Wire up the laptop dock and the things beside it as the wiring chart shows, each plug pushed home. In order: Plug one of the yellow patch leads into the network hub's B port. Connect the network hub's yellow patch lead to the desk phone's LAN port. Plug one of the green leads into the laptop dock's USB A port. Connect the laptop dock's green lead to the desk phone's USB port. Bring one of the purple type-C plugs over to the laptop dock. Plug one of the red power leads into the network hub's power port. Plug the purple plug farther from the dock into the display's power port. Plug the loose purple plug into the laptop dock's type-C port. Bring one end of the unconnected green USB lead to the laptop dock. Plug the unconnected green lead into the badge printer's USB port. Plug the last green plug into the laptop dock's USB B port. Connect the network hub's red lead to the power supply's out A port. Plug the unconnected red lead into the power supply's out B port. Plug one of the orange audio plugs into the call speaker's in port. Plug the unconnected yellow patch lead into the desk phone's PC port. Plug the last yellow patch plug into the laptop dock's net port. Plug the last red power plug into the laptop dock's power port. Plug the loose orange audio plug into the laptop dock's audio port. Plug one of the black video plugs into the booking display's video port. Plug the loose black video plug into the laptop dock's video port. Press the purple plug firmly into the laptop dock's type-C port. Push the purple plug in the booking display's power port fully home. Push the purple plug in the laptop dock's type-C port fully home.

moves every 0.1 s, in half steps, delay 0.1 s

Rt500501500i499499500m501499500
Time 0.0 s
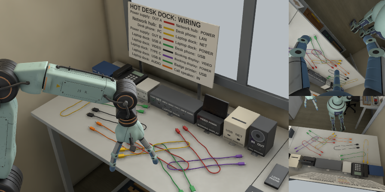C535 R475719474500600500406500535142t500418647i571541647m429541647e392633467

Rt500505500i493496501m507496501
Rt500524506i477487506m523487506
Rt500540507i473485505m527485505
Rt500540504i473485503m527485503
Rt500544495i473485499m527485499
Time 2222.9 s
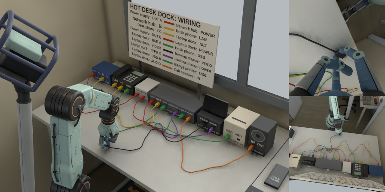C535 R440787561488599502403488522025t500528602i515506648m484506648e423674493

R500508500
R500508500
R500500500
Ri495501498m506502498
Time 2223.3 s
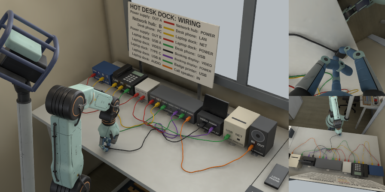C535 R440789561488599502403488522025t500528602i515506648m484506648e424675494

Ri493501497m510503496
Ri489501495m513504494
Ri485500493m517502492
Ri481499491m519499491
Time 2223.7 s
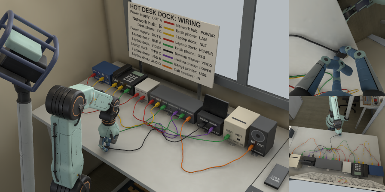C535 R440789561488599502403488522027t500528602i517508648m485509648e424675494

Ri477498489m521496490
hold
R500498500
R500496500
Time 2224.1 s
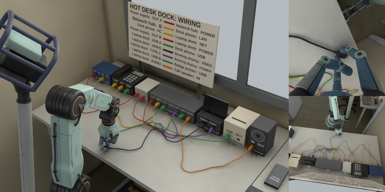C535 R440789561488599502403488522027t500528602i516508647m485510647e424675494

hold
hold
Ri501501500m498500500
Ri506504500m494503500
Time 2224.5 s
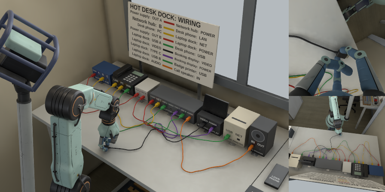C535 R440788561488599502403488522027t500528602i516508647m485510647e423674494

Ri509505500m492505500
Ri509505499m493506499
Ri501501500m499501500
Ri497499500m502498500
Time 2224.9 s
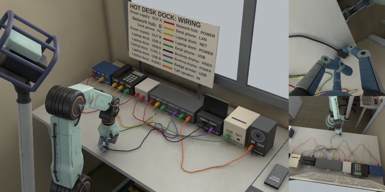C535 R440788561488599502403488522038t500528602i524513647m478514647e423674494

Ri495498500m503497500
Rm502497500
hold
hold
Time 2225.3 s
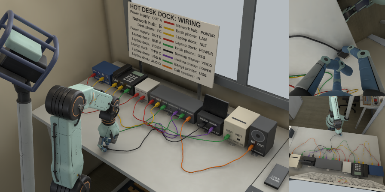C535 R440788561488599502403488522034t500528602i521512647m480512647e423674494

hold
hold
R500502500
R500504500
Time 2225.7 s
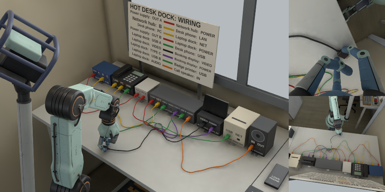C535 R440788561488599502403488522033t500528602i520511647m480511647e423674494

R500506500
R500508500
hold
R500500500i499500500
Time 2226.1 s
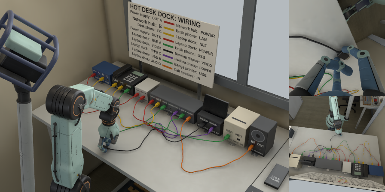C535 R440789561488599502403488522033t500528602i520511647m480511647e424675494

Rm500500499
Ri499500499
hold
Rm500500501
hold
Ri500500501
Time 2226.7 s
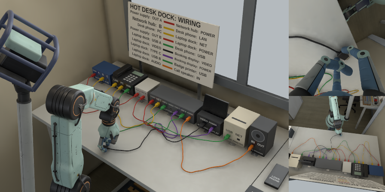C535 R440789561488599502403488522033t500528602i519511646m480511647e424675494

hold
R502498499
Rm499501499
Rm500500499
hold
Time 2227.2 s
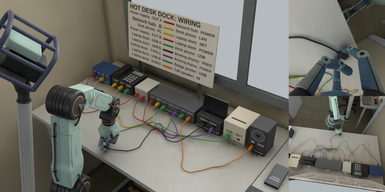C535 R440789561488599502403488522033t500528602i519511647m481511647e424675494

hold
R498498497500514500500
R499498494500528500500
R500500496500520500500
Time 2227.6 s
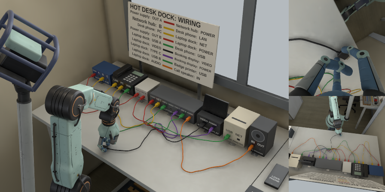C535 R440789560488599503405488529033t500528602i519511647m480511646e423674494

R502504499
hold
hold
Ri501500499
hold
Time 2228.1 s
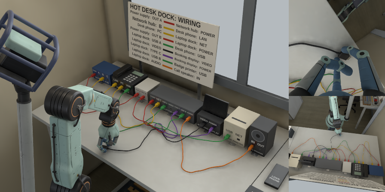C535 R440789560489599504407488534033t500528602i519511647m480511646e423674493

hold
hold
Ri492496501m508495501
hold
Ri493496500
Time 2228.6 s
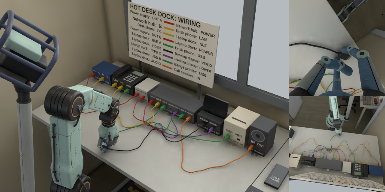C535 R440789560489599504407488534029t500528602i518510647m483510647e423674493

Ri490495498m510495498
Ri485493495m513493495
Ri481493493m517492493
R500504500i478493490m520492490
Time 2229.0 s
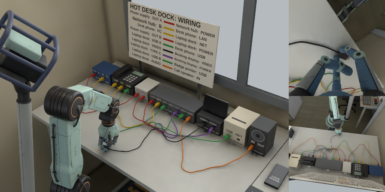C535 R440789560488599504407488534026t500528602i516506649m484506649e423674493

Ri476495488m523495488
Ri475497487m524498488
Ri474500487m526501487
Ri473502487m528503487
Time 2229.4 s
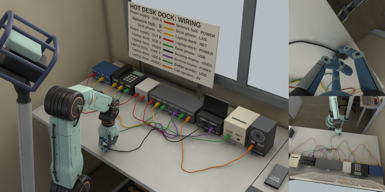C535 R440789560488599504407488534024t500528602i515505648m484505648e423674493

Ri472504487m529504486
hold
hold
hold
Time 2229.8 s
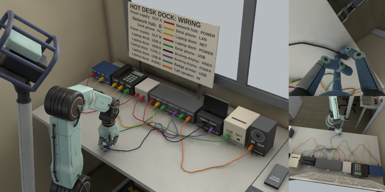C535 R440789560489599504407488534027t500528602i515509648m485511648e423674493

hold
hold
R501492502500506500500
R504484502500512500500
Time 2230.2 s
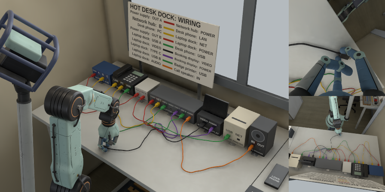C535 R440789560489599503407488535028t500528602i515509648m485513649e423674493

R505484504500514500500
R505488504500516500500
R506492506500518500500
R507494508500520500500
